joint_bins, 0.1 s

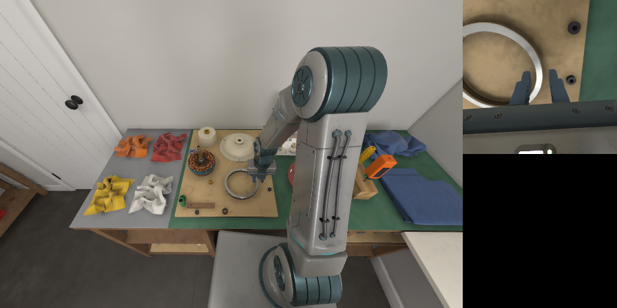R joints -10 25 4 133 -4 22 11, 412 81 55, 0 0 -100, 10 -100 0, 26. Torso joints 530. Base. Camera 0 158 717, 64 7 -77, 10 -99 0

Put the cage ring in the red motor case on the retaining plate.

128 128 128 128 128 128 128 60 128 128 128 128
